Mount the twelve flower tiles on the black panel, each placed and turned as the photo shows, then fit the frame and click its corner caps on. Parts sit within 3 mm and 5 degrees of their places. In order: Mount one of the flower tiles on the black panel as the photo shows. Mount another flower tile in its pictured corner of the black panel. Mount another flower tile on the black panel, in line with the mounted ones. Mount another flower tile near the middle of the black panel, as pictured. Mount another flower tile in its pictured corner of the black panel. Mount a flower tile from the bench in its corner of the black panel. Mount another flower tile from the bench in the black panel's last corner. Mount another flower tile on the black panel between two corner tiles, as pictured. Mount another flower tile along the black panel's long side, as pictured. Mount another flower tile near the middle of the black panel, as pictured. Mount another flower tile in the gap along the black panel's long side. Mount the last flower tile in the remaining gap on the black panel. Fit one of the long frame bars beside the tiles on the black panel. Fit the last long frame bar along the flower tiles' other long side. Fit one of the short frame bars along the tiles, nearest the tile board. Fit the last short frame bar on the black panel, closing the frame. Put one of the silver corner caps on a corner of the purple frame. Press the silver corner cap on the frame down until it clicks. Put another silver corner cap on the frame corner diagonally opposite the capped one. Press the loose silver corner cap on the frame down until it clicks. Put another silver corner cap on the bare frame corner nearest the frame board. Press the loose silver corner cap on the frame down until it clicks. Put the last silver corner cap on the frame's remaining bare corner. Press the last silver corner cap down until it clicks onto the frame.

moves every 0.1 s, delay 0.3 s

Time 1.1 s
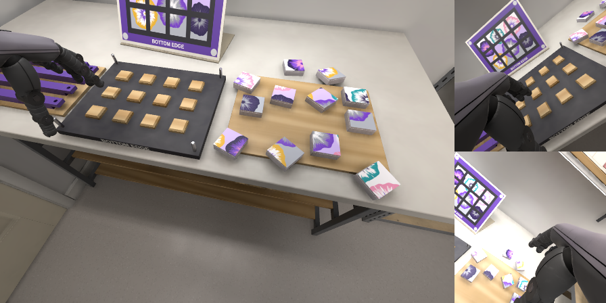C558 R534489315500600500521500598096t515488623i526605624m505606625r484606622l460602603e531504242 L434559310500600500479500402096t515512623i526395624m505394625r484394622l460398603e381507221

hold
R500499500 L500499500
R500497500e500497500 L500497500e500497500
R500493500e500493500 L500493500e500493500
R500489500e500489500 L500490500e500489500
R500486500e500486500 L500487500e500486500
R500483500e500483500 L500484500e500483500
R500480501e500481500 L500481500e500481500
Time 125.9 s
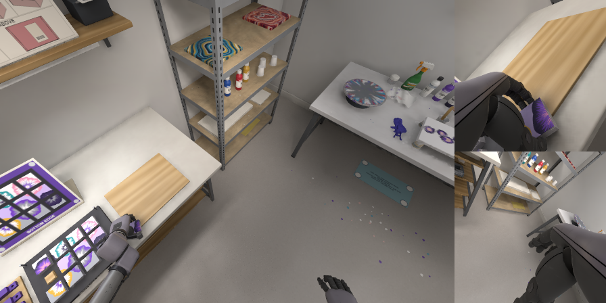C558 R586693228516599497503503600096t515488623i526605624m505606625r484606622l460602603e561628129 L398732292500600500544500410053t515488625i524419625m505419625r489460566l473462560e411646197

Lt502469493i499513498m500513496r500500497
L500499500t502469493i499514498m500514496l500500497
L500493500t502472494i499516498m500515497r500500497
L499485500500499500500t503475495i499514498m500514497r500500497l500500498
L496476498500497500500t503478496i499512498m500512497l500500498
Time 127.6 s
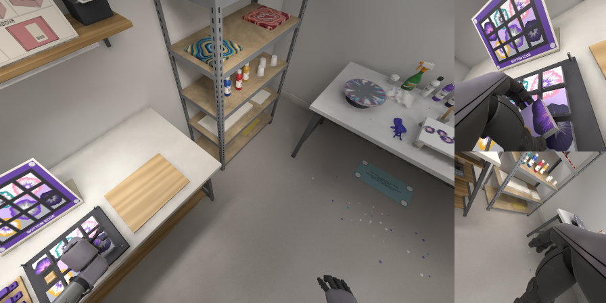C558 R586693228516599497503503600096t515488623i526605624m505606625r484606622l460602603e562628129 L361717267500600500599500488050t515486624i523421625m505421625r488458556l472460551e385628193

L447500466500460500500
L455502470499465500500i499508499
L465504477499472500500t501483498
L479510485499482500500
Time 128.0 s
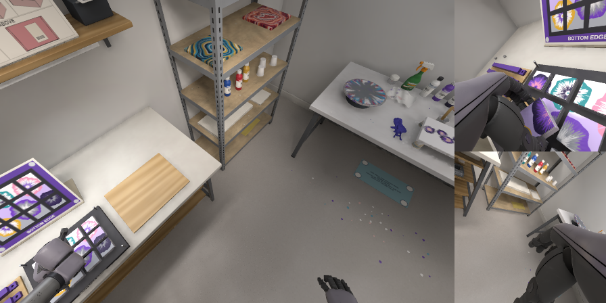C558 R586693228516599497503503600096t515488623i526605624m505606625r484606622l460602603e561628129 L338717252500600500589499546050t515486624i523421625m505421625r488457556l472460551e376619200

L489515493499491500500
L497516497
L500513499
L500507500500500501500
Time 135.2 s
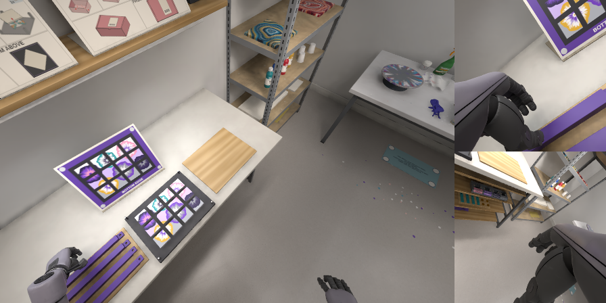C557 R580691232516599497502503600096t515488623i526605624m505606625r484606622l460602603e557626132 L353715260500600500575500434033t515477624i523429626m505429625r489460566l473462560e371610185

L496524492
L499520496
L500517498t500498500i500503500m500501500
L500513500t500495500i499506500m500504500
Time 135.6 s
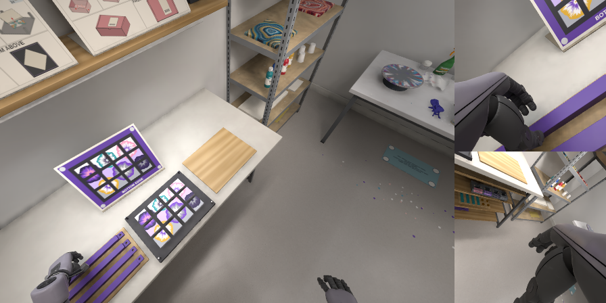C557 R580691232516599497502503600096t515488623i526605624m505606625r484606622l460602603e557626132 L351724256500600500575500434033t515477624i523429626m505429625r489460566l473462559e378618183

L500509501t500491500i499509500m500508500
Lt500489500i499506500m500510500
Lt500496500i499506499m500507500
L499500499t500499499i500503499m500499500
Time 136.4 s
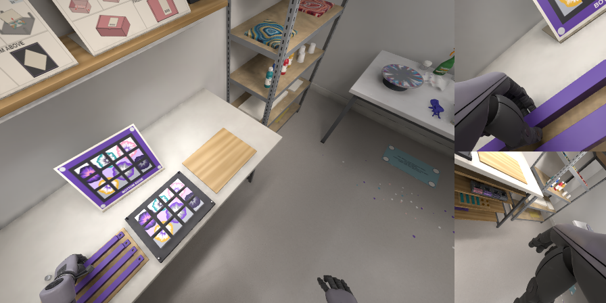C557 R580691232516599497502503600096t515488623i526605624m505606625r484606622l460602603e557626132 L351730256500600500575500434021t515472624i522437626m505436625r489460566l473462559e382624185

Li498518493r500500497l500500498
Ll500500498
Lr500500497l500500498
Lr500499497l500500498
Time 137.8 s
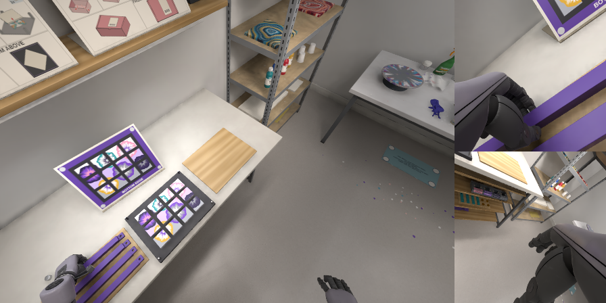C557 R580691232516599497502503600096t515488623i526605624m505606625r484606622l460602603e557626132 L351729256500600500575500434018t514470624i522437625m505437625r488458556l472461551e381622184

L508476511
L516486521501499500500
L523493531
L529499539
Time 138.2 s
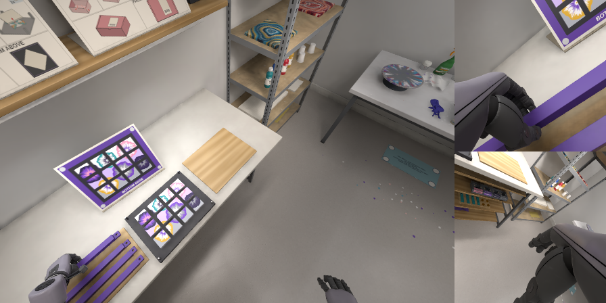C557 R580691232516599497502503600096t515488623i526605624m505606625r484606622l460602603e557626132 L352718257499600500575500434018t514470624i522437625m505437625r488457556l472460551e373611183

L531500543
L533500545
L532499544
L532499545500499500500
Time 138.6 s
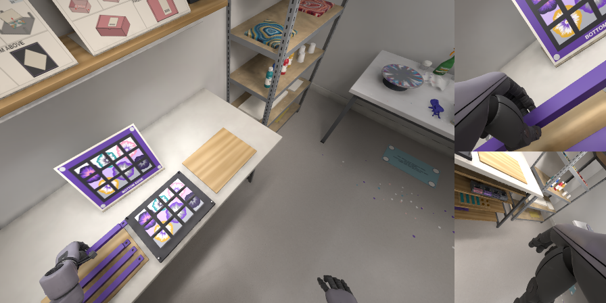C557 R580691232516599497502503600096t515488623i526605624m505606625r484606622l460602603e557626132 L362715271500600501576501435018t514470624i522437625m505437625r488457556l472460551e380623188

L531500544
L532500544
L533499544501500501500
L532499544
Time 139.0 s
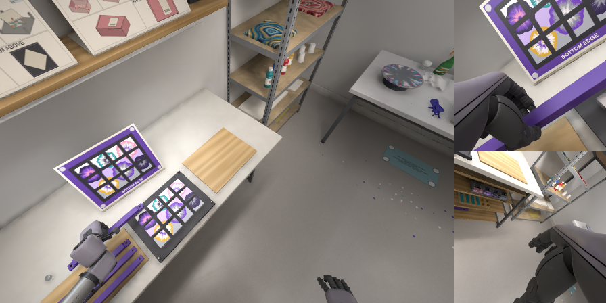C557 R580691232516599497502503600096t515488623i526605624m505606625r484606622l460602603e556626132 L375715290500600500576500435018t514470624i522437625m505437625r488457556l472460551e394638199

L531500543
L531499544
L532499544500499500500
L531499542
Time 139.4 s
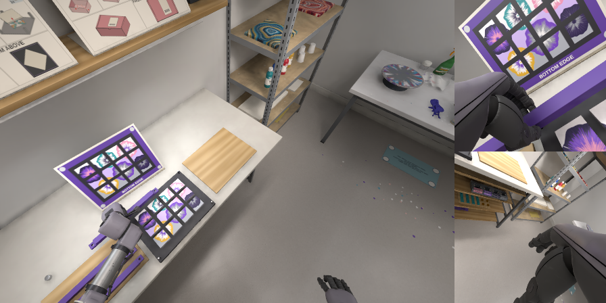C557 R580691232516599497502503600096t515488623i526605624m505606625r484606622l460602603e556626132 L389715309499600501576501435018t514470624i522437625m505437625r488457556l472460551e411648214

L527499537
L521500529
L514500519501500500500t506469487
L507502509
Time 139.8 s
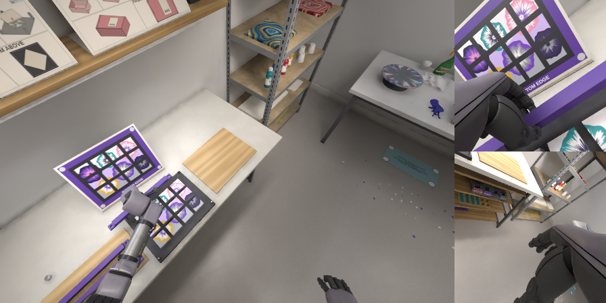C557 R580691232516599497502503600096t515488623i526605624m505606625r484606622l460602603e557626132 L402715327499600501577501436018t514470624i522437625m505437625r488457556l472460551e425650232

L502505503
L500507501
L500507500
L500506499
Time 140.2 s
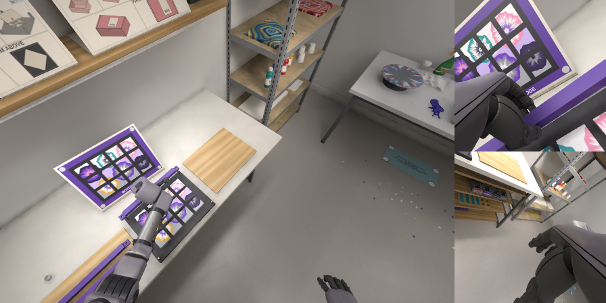C557 R580691232516599497502503600096t515488623i526605624m505606625r484606622l460602603e557626132 L407716334499600501577502436018t515470624i522437625m505437625r488457556l472460551e429650237

hold
hold
hold
L499501500
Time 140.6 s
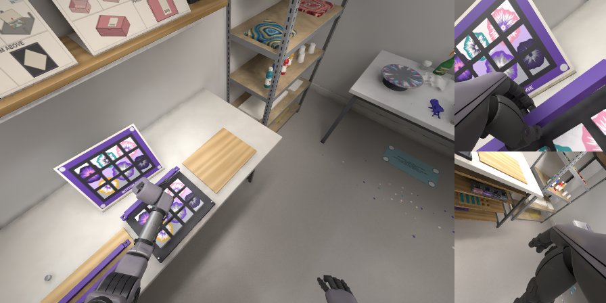C557 R580691232516599497502503600096t515488623i526605624m505606625r484606622l460602603e557626132 L407718334499600501577502436018t515470624i522437625m505437625r488457556l472460551e429650238

L499503500500502501500
L500504501500503501500
L500504500
L500504500
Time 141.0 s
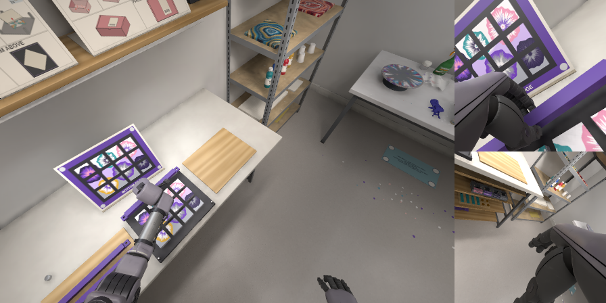C557 R580691232516599497502503600096t515488623i526605624m505606625r484606622l460602603e557626132 L407719334498600501576502435018t515470624i522437625m505437625r488457556l472460551e429650238

L500504500
L500504501
L500504501
L500502500
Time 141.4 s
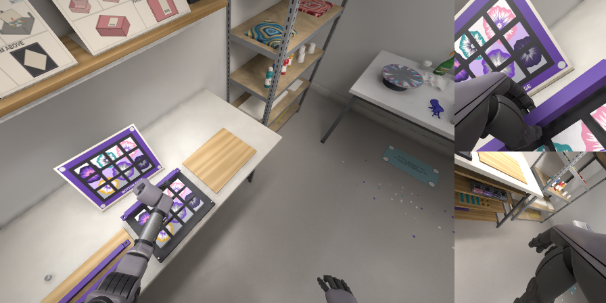C557 R580691232516599497502503600096t515488623i526605624m505606625r484606622l460602603e557626132 L407721334498600501575502434018t515470624i522437625m505437625r488457556l472460551e429650238

L500501500
hold
hold
hold
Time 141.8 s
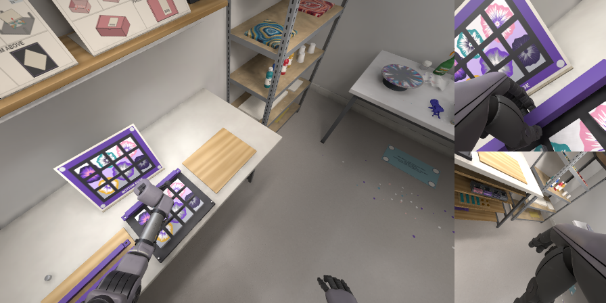C557 R580691232516599497502503600096t515488623i526605624m505606625r484606622l460602603e557626132 L407722334498600501575502434018t515470624i522437625m505437625r488457556l472460551e430649239

L500501500
L500503500
L500505500
L500505500
L500506500
L500506500
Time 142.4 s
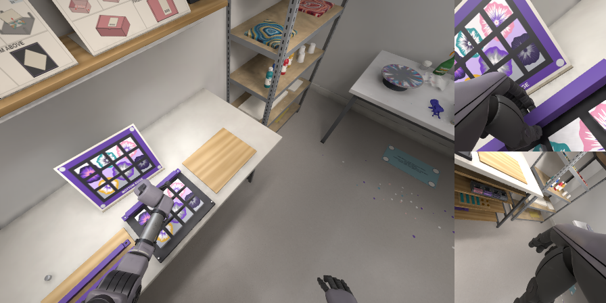C557 R580691232516599497502503600096t515488623i526605624m505606625r484606622l460602603e557626132 L407723334498600501575502434018t515470624i522437625m505437625r488457556l472460551e430649239

L500505500
L500505500500499500500
L500506500t503472489i499516494m500513494
L500505500t501487497i499507498m500506498
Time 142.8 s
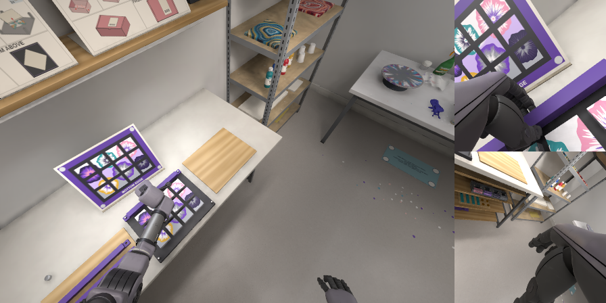C557 R580691232516599497502503600096t515488623i526605624m505606625r484606622l460602603e557626132 L407726334498600501575502434018t515470624i522437625m505437625r488457556l472460551e430649240

Lt501500500i500499500m500500501
L500501501t500501500m500499500
Li500499500
Lt500500499i500499500m500499499
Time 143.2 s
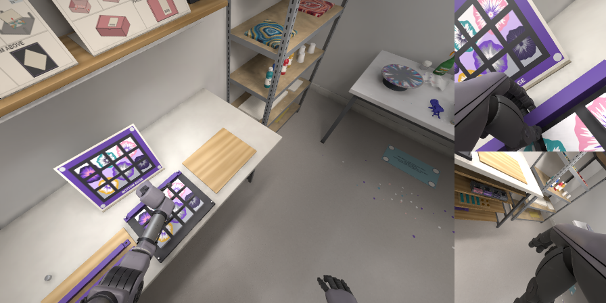C557 R580691232516599497502503600096t515488623i526605624m505606625r484606622l460602603e557626132 L407728334498600501576502435020t515471624i522437626m505437625r488457556l472460551e431649242

L499500500t500501500i500498500m500498500
Lt501502500i500497500m500496500
Lt501503500m500497500
Lm500499500
L500495500t500501500m500501500
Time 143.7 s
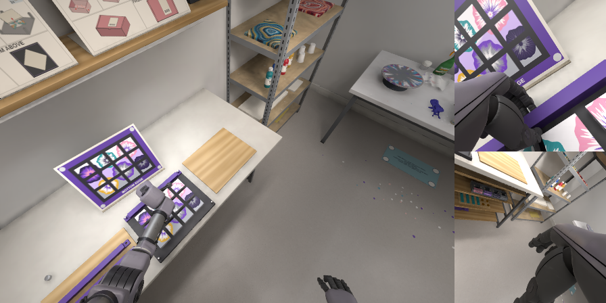C557 R580691232516599497502503600096t515488623i526605624m505606625r484606622l460602603e557626132 L407728334498600501576502435025t515474624i522434626m505434625r488457556l472460551e431649242

L500488499t500501500i500499500m500501500r500500501
L499479496t500502500i500496500m500497500r500502505l500501504
L496473492r500503506
L489476480r500503507l500501505
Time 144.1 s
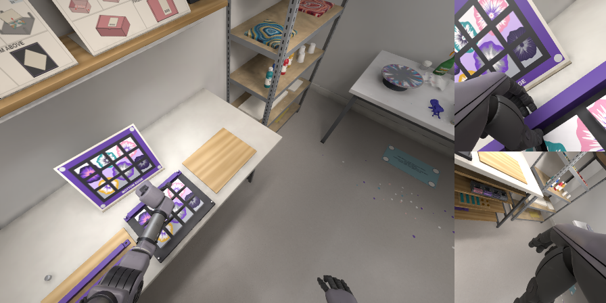C557 R580691232516599497502503600096t515488623i526605624m505606625r484606622l460602603e557626132 L407725334498600501576502435028t515476624i522432626m505433625r488457556l472460551e430649241

L481483466499500499500r500501506l500501505
L473492451
L469498444l500501503
L469500442
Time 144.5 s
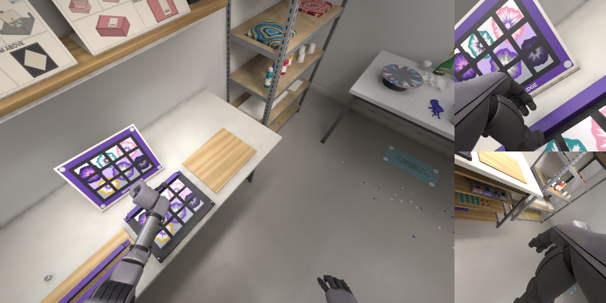C557 R580691232516599497502503600096t515488623i526605624m505606625r484606622l460602603e557626132 L402716326499600501576502435033t515477624i523429626m505430625r489461563l473461556e424651229

L467500439
L468500440
L467501440
L468501441499500499500
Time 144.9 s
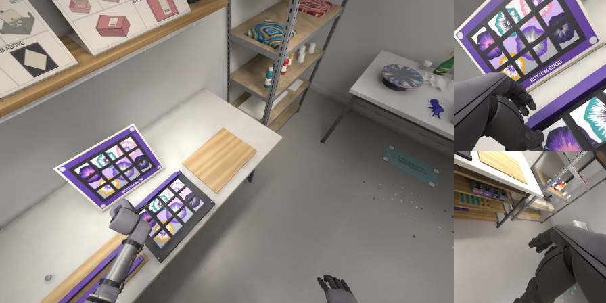C557 R580691232516599497502503600096t515488623i526605624m505606625r484606622l460602603e557626132 L390715301499600501576501434033t515477624i523428626m505429625r489460565l473462559e407646205

L468500441r500500501
L468500441
L468501441
L470501446
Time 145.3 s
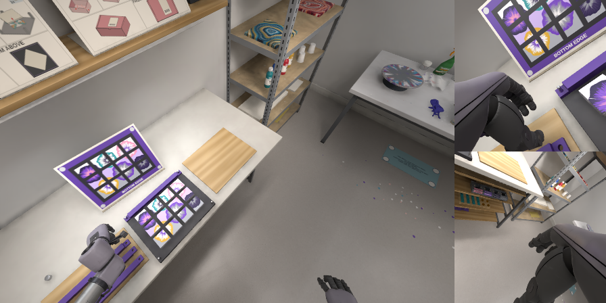C557 R580691232516599497502503600096t515488623i526605624m505606625r484606622l460602603e557626132 L376715276500600500576500435033t515477624i523428626m505429625r489460566l473462559e389630186

L475501454
L483504469500500499500
L491509484
L497511494
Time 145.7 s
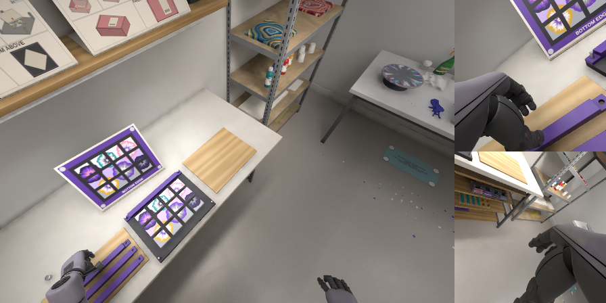C557 R580691232516599497502503600096t515488623i526605624m505606625r484606622l460602603e557626132 L364715253500600500576500434033t515477624i523428626m505429625r489460566l473462559e377613177

L500510498
L500506500
hold
hold
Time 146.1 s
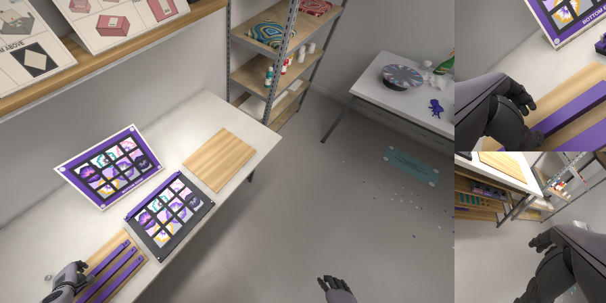C557 R580691232516599497502503600096t515488623i526605624m505606625r484606622l460602603e557626132 L362719249501600500576500434033t515477624i523428626m505429625r489460566l473462559e379613175

hold
L497510497
L495519496
L497521496
L499517499i500503499m500501500
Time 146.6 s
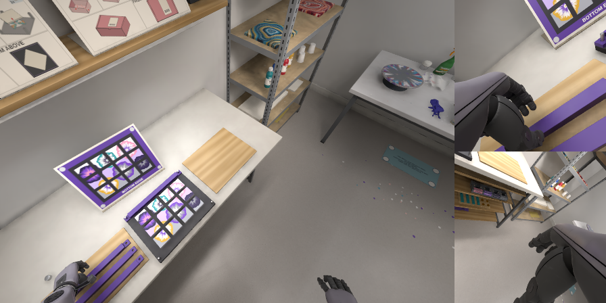C557 R580691232516599497502503600096t515488623i526605624m505606625r484606622l460602603e557626132 L362720249500600500575500434033t515477624i523428626m505429625r489460566l473462559e380615176

L500512500t500496500i499507499m500504500
L500508500t500493501i499510500m500508501
L500505500t500490500i499510500m500510500
Lt500490500i500504500m500505500
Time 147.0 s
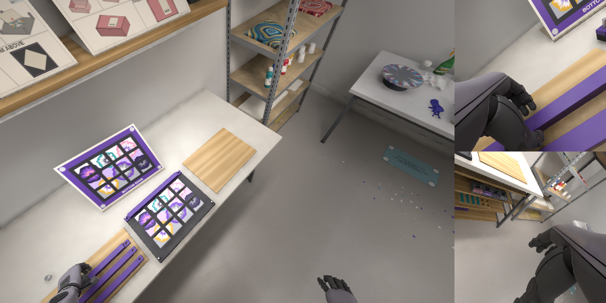C557 R580691232516599497502503600096t515488623i526605624m505606625r484606622l460602603e557626132 L361728248501600500576500435032t515477624i523430625m505430625r489460566l473462559e385621177

L500500500t500499499m500501499
Lt501487496i499507498m500506497r500500498l500500499
Lt502475490i499514495m500512494r500500497l500500497
Lt504466486i499518493m500516493
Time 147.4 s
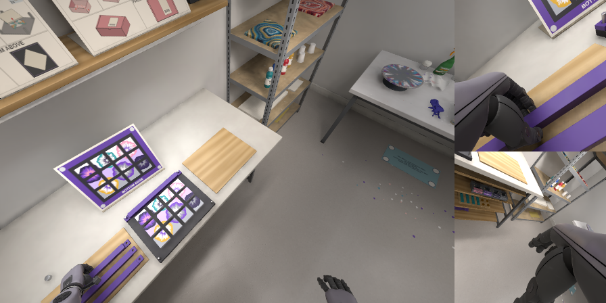C557 R580691232516599497502503600096t515488623i526605624m505606625r484606622l460602603e557626132 L361730248501600500576500434021t515472625i522436626m505436626r489460566l473462559e386622177

Lr500500497
Li499518493m500516493r500500497l500500498
L500498500l500500498
L500492500r500500497l500500498
L500485500l500499498
